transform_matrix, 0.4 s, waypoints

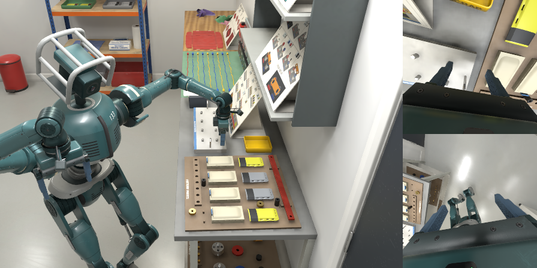R 349 -305 402, 0 0 -100, -30 -95 -1, 110. L 323 535 84, -1 0 -100, 62 -78 0, 76. Base. Camera 1092 -704 1094, -48 67 -56, 81 59 1
right matrix: 0.955 -0.297 0.003 0.349 -0.297 -0.955 0.005 -0.305 0.002 -0.005 -1.000 0.402; gripper: 0.110
left matrix: 0.784 0.620 -0.006 0.323 0.620 -0.784 -0.003 0.535 -0.006 -0.001 -1.000 0.084; gripper: 0.076
base: 0.000 0.000 0.000

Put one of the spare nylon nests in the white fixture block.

right matrix: 0.955 -0.297 0.003 0.349 -0.297 -0.955 0.005 -0.305 0.001 -0.006 -1.000 0.402
left matrix: 0.779 0.628 0.001 0.392 0.628 -0.778 -0.006 0.454 -0.003 0.005 -1.000 0.064; gripper: 0.085
